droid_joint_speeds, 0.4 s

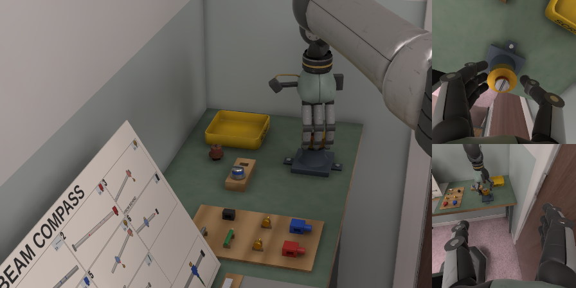R joints -5 56 44 137 -79 8 173, 464 -297 296, 65 58 -50, 68 -74 2, 126, tips 0 -75 145, 23 74 147, 0 74 147, -23 74 147. L joints 96 -1 -117 48 -73 22 -63, 659 53 74, 0 1 -100, 92 -40 0, 58, tips 0 39 145, 23 -36 147, 0 -37 147, -23 -36 146. Torso joints 705. Base. Camera -457 796 778, 80 -37 -48, -43 -90 -2

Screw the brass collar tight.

[0.00, 0.00, 0.00, 0.00, 0.00, 0.00, -0.01, 0.00, 0.000, 0.000, 0.000, 0.000, 0.000, 0.000, 0.000, 0.000, 0.000, 0.000, 0.000, 0.000, -0.05, 0.01, 0.13, -0.06, -0.09, -0.10, 2.04, 0.55, 0.000, 0.000, 0.000, 0.000, 0.000, 0.000, 0.000, 0.000, 0.000, 0.000, 0.000, 0.000, 0.001, 0.000, 0.000, 0.000]
